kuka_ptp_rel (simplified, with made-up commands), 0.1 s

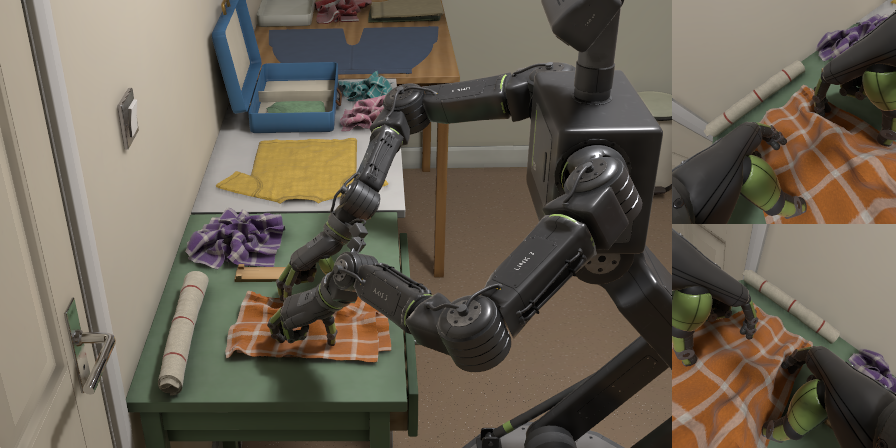R joints 75 24 -100 94 38 -54 83, 529 -1 796, -1 17 -98, 99 17 2, 80, tips 15 -1 124, 24 94 125, 6 94 125, -10 40 66, -21 39 60. L joints 61 43 -80 100 40 -52 61, 533 122 796, 0 -18 -98, -99 17 -3, 80, tips 15 1 124, 23 -94 125, 6 -94 125, -10 -40 66, -22 -39 60. Torso joints 385. Base. Camera 398 1498 1828, 4 -87 -50, -100 -3 -3

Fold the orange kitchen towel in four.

R: PTP_REL {A1 -0.15, A2 -0.12, A3 -0.02, A4 -0.30, A5 -0.04, A6 0.17, A7 -0.07}
R: GRIP(80.3)
L: PTP_REL {A1 0.11, A2 -0.04, A3 0.04, A4 -0.05, A5 0.19, A6 -0.09, A7 -0.11}
L: GRIP(79.8)
